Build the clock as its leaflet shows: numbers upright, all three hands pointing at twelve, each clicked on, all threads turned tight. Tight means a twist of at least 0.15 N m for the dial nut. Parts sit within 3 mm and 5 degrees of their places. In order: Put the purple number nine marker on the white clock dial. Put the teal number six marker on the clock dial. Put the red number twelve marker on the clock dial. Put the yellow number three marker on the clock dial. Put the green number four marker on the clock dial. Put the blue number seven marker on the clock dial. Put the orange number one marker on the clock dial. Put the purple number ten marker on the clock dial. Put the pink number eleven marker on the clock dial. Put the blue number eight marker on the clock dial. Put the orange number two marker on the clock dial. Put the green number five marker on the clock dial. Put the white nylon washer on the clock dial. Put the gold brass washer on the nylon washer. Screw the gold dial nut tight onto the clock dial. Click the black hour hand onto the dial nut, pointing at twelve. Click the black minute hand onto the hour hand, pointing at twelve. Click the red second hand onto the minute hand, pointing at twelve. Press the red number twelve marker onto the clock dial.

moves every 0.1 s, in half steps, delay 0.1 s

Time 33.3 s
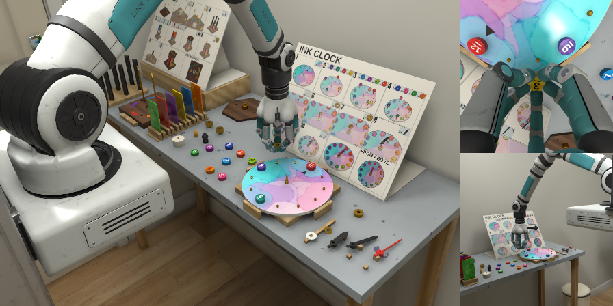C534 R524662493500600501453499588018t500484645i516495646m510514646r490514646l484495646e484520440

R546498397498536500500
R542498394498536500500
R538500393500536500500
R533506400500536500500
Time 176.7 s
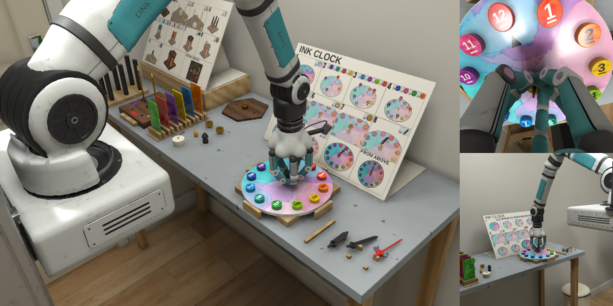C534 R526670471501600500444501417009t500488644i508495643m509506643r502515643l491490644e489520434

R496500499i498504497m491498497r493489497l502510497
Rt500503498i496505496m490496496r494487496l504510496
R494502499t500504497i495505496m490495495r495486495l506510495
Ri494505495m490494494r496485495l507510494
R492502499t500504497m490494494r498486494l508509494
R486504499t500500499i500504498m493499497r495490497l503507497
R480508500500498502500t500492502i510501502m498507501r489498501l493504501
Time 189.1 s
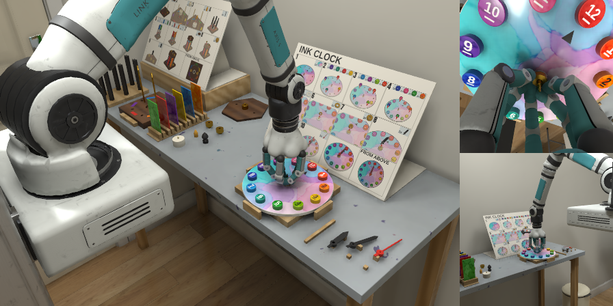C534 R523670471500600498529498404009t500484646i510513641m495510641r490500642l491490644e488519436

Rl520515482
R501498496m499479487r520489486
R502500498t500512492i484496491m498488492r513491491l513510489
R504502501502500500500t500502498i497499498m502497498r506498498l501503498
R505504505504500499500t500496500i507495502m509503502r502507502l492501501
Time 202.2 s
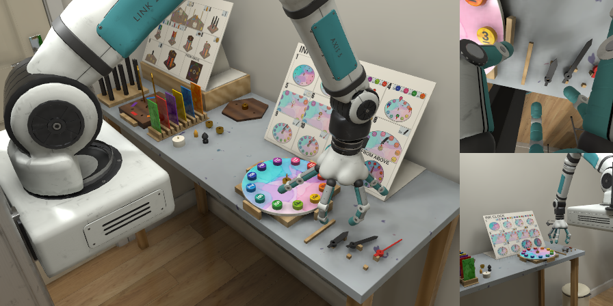C534 R548662429490600498505499400082t500444647i613463629m527538646r474536646l387463629e502515409

R528502446501470504500t500510500m493490490r507491489
R524502458501474504500t500511498m494491488r506492490
R516504468501480504500t500511494m494492492r506492494
R507508483t500511490m494492495r506491497
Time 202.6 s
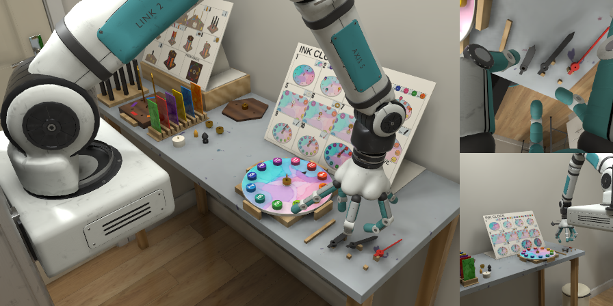C534 R553663419487599497524501403055t500457645i613463629m519526634r482525634l387463629e505517404

R501510494500498500500t500511488m494491499r506492499
R498510500t500511491m497495499r503495499
R498508500t500510495m497496500r502497500
R498508500t500508499m498498500
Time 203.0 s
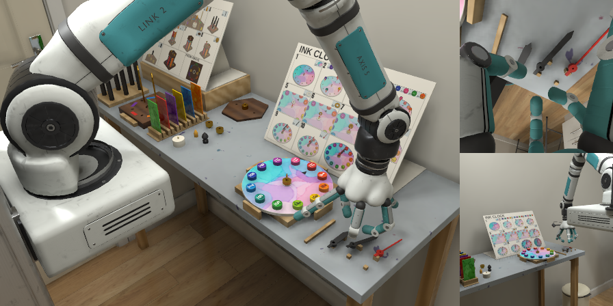C534 R554665419487599497525501403034t500471633i613463629m514519633r487518633l387463629e506519404

R500508498t500506500r501499500
R498508498t500505500
R498508500t500503499m499499499r501499499
R498508500t500504498i498501501m498497498r502497498l502500501
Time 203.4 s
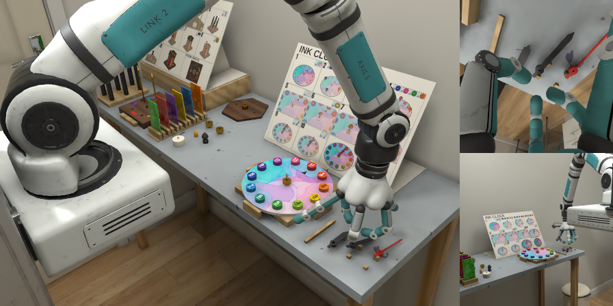C534 R554667419487599497525500403028t500478633i613463629m513517633r487517633l387463629e507520404

R498506500t500501499i500501500m499499499r501499499l501500500
R498504498t500501500m500500501r500501500
Rm501501501r499501501
Rt500500501i501499500
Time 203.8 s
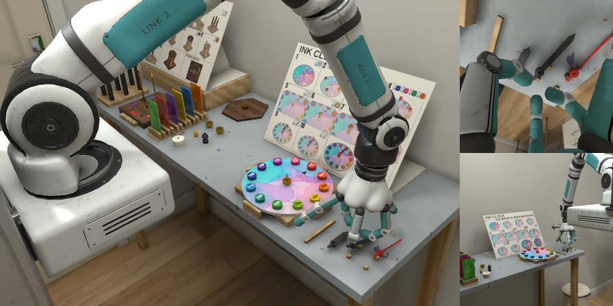C534 R554668419487599497525500403025t500479632i613464629m512516632r488517632l388464629e508521404

Rl500500501
R498500500
R498514498500498500500l499500500
R499530496
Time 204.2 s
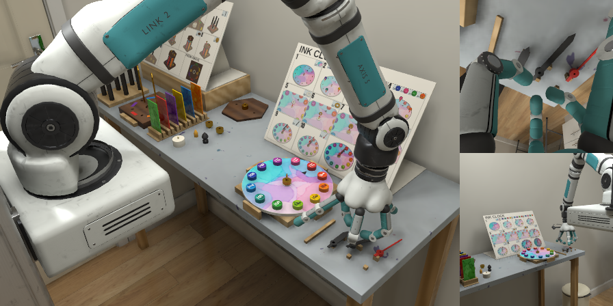C534 R554670419487599497526500403026t500479633i612463630m512517633r488517633l387463629e508522404

R498534498500498500500
R500530500
R498524500
R498516498
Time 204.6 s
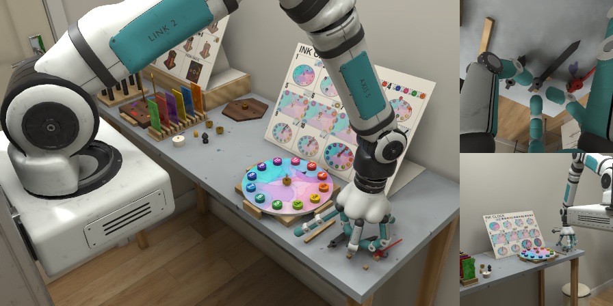C534 R554677418487599497526500404026t500479633i612463630m512517633r488517633l387463629e511528405

hold
hold
R498498500t500502500m499499500r501499500
Rt500505500m497496500r503496500
Rt500505500
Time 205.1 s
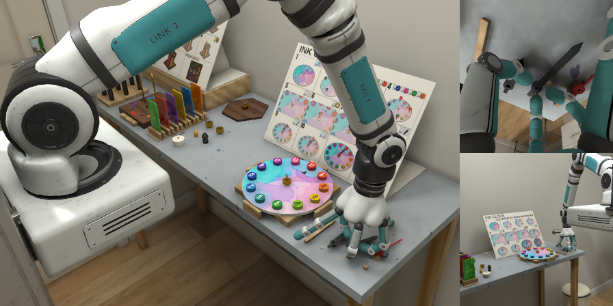C534 R554678418487599497526500404023t500481633i612463630m512516633r488516633l387463629e511528405

Rt500505500m497496500r503496500
Rt500505500m497496500r503496500
Rt500505500m497496500r503496500
Rt500505500m497496500r503496500
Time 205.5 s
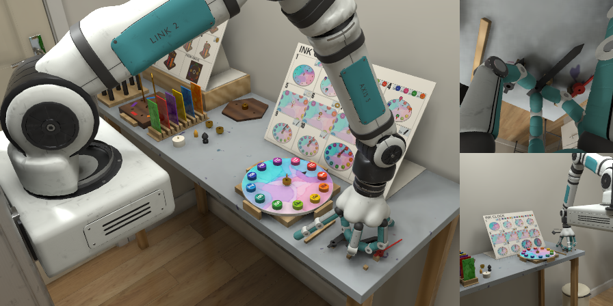C534 R554678418487599497526500404011t500487633i612463630m508511633r492511633l387463629e511528405

Rt500502499m499498499r501498499l501500501
Rt500503497i497501502m498497497r502497497l504501503
Ri494502505l507502506
Rt500505496i493502506m497497497r503496497
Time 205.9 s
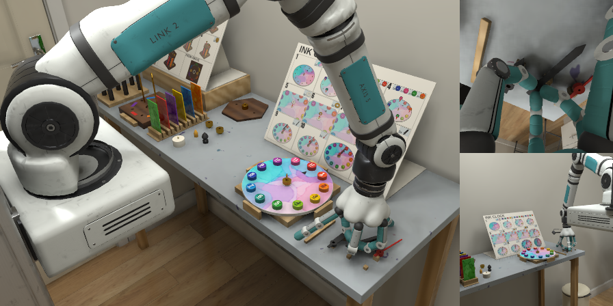C534 R554678418487599497526500404009t500487633i608465634m508510633r492510633l391464632e511528405

Ri496502503m497497498r503497498l506502505
Ri497501502l506502505
Ri497501502l506502505
Rl506502504
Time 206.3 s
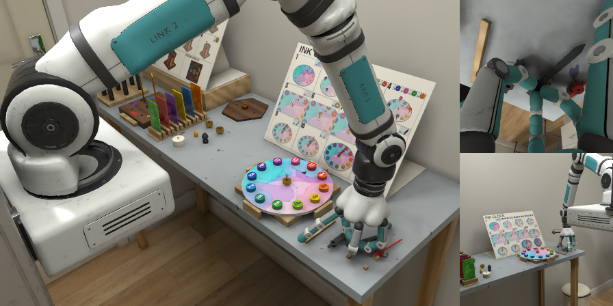C534 R554677419488599497526501404009t500488633i603466637m508510633r493510633l397467638e511528405

Rl502501502
R500496500
R505490505l501500500
R513490515500496498500l501500500
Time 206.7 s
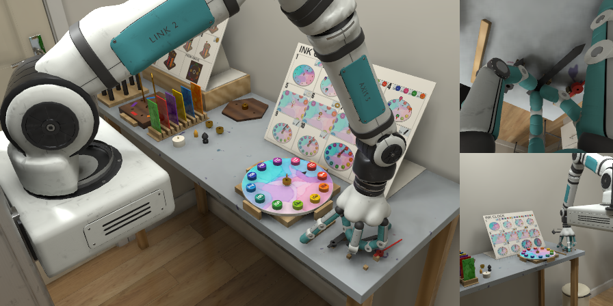C534 R554677419488599497526501404009t500488633i600467640m508510633r493510633l400468640e511528405

R524492525501492492500
R536496535504490489500i503499498r502496497l503501501
R543500541505488487500l504501502
R536506535505488487500l505502503
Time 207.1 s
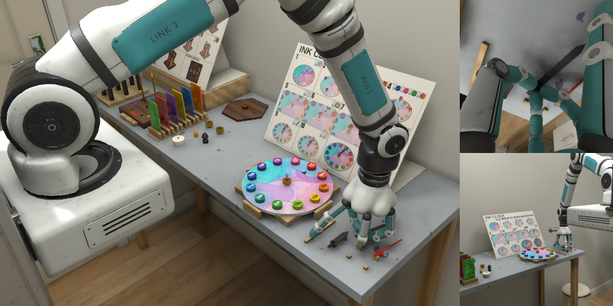C534 R562676426495600499533501406009t500488633i599468640m507510633r492510633l403469641e511529408

R524512523502492490500
R510508510501496494500
hold
R498498500
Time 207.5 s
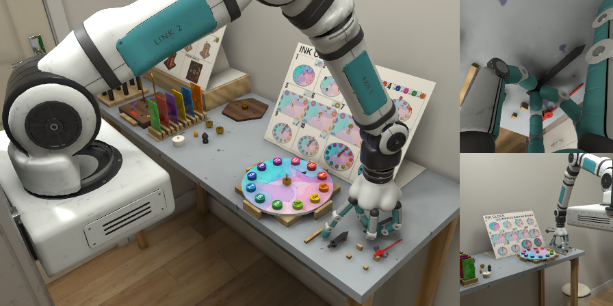C534 R566678430500600500537500407009t500488633i601467639m507510633r492510633l406470643e511531410

hold
hold
R500504498
R498510498
R498510498
